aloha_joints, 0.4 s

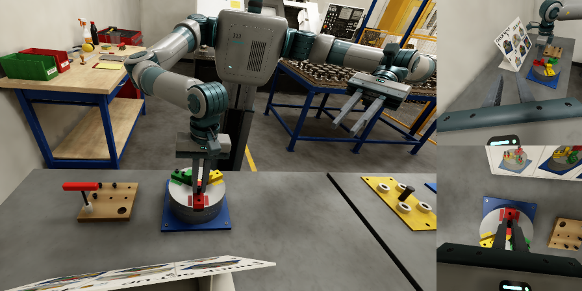R joints 76 16 -73 69 -108 97 37, 728 -94 138, 0 0 -100, 21 -98 0, 12. L joints 87 69 -80 119 -97 40 10, 658 247 352, 61 -57 -54, -68 -73 0, 32. Torso joints 823. Base. Camera 1147 -49 567, -83 -2 -56, -10 99 12
[1.519, 1.205, -1.398, 2.074, -1.687, 0.698, 0.179, 0.25, 1.327, 0.283, -1.267, 1.199, -1.879, 1.692, 0.647, 0.10, 0.823, 0.000, 0.000, 0.000]

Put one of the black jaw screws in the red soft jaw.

[1.519, 1.205, -1.398, 2.075, -1.687, 0.698, 0.179, 0.25, 1.307, 0.282, -1.276, 1.190, -1.892, 1.668, 0.641, 0.00, 0.823, 0.000, 0.000, 0.000]
